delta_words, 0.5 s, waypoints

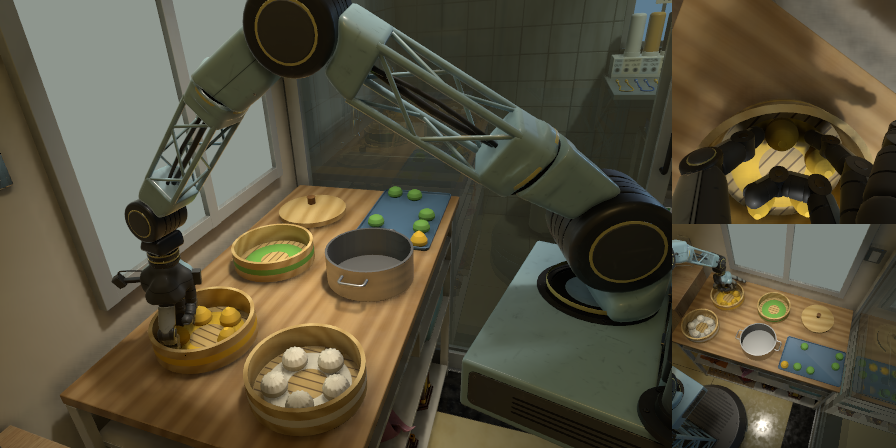R -393 617 783, -11 99 3, -12 -4 99, 53, tips 0 -38 176, 30 128 154, 0 38 178, -30 -25 119. Camera 654, -4 45 89, 100 8 0

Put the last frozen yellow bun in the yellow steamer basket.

R right 10 up 66 away 4 tipaway 0 open 1t500500500i500500500m500500500r500500500
